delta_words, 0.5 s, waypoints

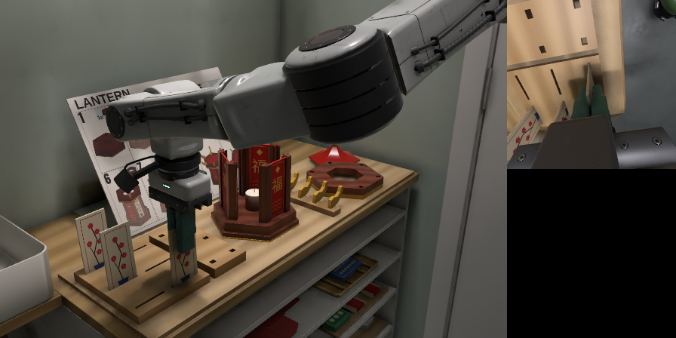R -117 431 743, 0 100 0, 75 0 -66, 7. Base. Camera 527, 0 38 93, 100 1 0

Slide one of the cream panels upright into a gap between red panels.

R right 1 up 16 close 6 B500500500
